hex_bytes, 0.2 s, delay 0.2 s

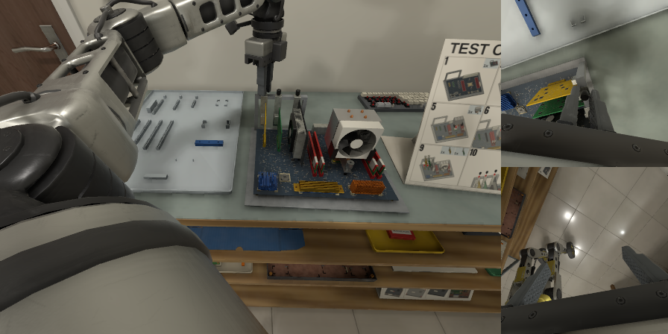R 515 100 -196, 0 100 0, 69 0 -72, 110. L 37 237 533, 0 100 0, 55 0 83, 17. Base. Head 46 45. Camera 372, 0 70 71, 100 0 0

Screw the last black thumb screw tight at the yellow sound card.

8008008008008008000008008008007FA8003D3FFF800800800800800
